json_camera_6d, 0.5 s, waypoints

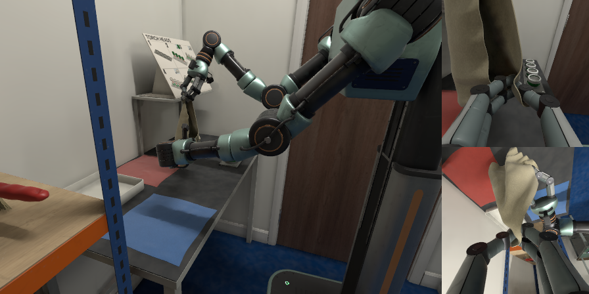R -133 -186 896, -41 91 -7, 73 28 -63, 0, tips 0 -5 144, 12 1 146, -12 0 146. L -92 -16 938, 28 -15 95, 96 12 -26, 0, tips 0 2 146, 12 -5 147, -12 -3 146. Base. Camera 1216, 3 -94 -34
{"right": {"position": [-0.133, -0.186, 0.896], "rotation": [0.549, 0.309, 0.777, 0.726, 0.284, -0.626], "gripper": 0.000, "thumb": [0.000, -0.005, 0.144], "index": [0.012, 0.001, 0.146], "middle": [-0.012, 0.000, 0.146]}, "left": {"position": [-0.092, -0.016, 0.938], "rotation": [0.078, -0.981, -0.179, 0.958, 0.123, -0.258], "gripper": 0.000, "thumb": [0.000, 0.002, 0.146], "index": [0.012, -0.005, 0.147], "middle": [-0.012, -0.003, 0.146]}, "base": [0.000, 0.000, 0.000]}

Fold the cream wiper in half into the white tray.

{"right": {"position": [-0.133, -0.186, 0.896], "rotation": [0.548, 0.308, 0.778, 0.727, 0.285, -0.625], "gripper": 0.000, "thumb": [0.000, 0.022, 0.127], "index": [0.012, -0.022, 0.132], "middle": [-0.012, -0.023, 0.132]}, "left": {"position": [-0.092, -0.016, 0.938], "rotation": [0.080, -0.981, -0.179, 0.958, 0.125, -0.257], "gripper": 0.000, "thumb": [0.000, -0.028, 0.124], "index": [0.012, 0.020, 0.133], "middle": [-0.012, 0.021, 0.132]}, "base": [0.000, 0.000, 0.000]}
